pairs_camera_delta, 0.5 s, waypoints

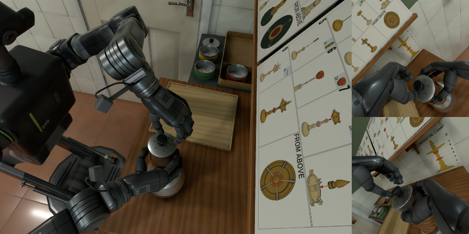R -38 93 588, 23 -59 77, 97 20 -13, 61, tips 15 10 125, 21 86 125, 4 86 125, -12 86 121, -28 89 109. L -17 45 551, 1 60 80, -90 -34 27, 32, tips 14 -23 125, 21 -70 126, 4 -70 125, -13 -70 122, -28 -73 110. Base. Camera 760, 2 -60 -80

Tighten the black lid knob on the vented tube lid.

R: position x=+0 y=+0 z=+0 rotation rx=+0.0 ry=-0.1 rz=+0.0 grip=-15 thumb thumb_x=+0 thumb_y=+27 thumb_z=-4 index index_x=-1 index_y=-16 index_z=-1 middle middle_x=+0 middle_y=-8 middle_z=-1 ring ring_x=+1 ring_y=-4 ring_z=+1 little little_x=+0 little_y=+0 little_z=+0 | L: position x=-21 y=+12 z=-9 rotation rx=+0.1 ry=+0.1 rz=+0.0 grip=-1 thumb thumb_x=+1 thumb_y=+0 thumb_z=+0 index index_x=+0 index_y=+0 index_z=+0 middle middle_x=+0 middle_y=+0 middle_z=+0 ring ring_x=+0 ring_y=+0 ring_z=+0 little little_x=+0 little_y=+0 little_z=+0 | base forward=+0 left=+0 turn_left=+0.0
